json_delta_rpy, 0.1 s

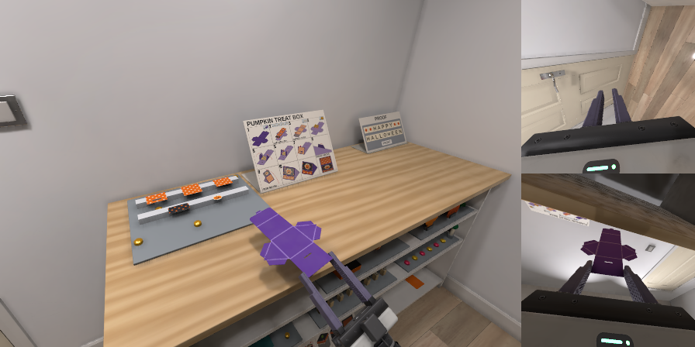R 492 -261 81, 84 34 43, -30 94 -16, 75. L 483 555 177, 60 44 -67, -54 -39 -74, 20. Base. Head -16 27. Camera 158 -26 523, 85 -25 -46, -28 -96 0

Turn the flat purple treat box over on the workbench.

{"right": {"position": {"x": -0.1, "y": 2.6, "z": 5.9}, "rotation": {"roll": -3.9, "pitch": -1.0, "yaw": 1.7}, "grip": 0.55}}
